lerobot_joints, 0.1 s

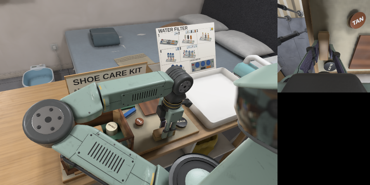R joints -41 109 69 138 62 89 3, 464 -166 902, 0 0 -100, 97 -25 0, 29. Torso joints 591. Base. Camera 201 199 1458, 59 -48 -65, -59 -81 6
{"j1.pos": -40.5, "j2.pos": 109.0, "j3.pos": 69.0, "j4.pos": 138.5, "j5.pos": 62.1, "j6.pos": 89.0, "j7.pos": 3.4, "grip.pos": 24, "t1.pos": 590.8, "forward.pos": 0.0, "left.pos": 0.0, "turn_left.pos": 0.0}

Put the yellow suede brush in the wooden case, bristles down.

{"j1.pos": -41.3, "j2.pos": 110.1, "j3.pos": 65.1, "j4.pos": 136.6, "j5.pos": 58.6, "j6.pos": 91.4, "j7.pos": 4.5, "grip.pos": 18, "t1.pos": 590.8, "forward.pos": -0.1, "left.pos": 0.1, "turn_left.pos": 0.0}
